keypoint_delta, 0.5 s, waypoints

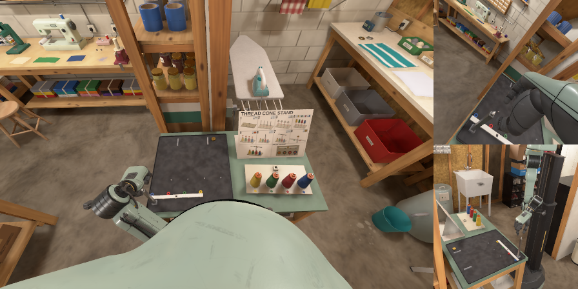R -319 689 279, -1 100 6, -8 -6 99, 22, tips 20 27 149, 20 85 150, 8 52 90, -14 48 80. Base. Head 12 54. Camera 1747, 0 81 58, 100 0 0

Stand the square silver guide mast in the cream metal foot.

R490558499499499513502500489t499508500i501489500m500500500r500500500 B500500500
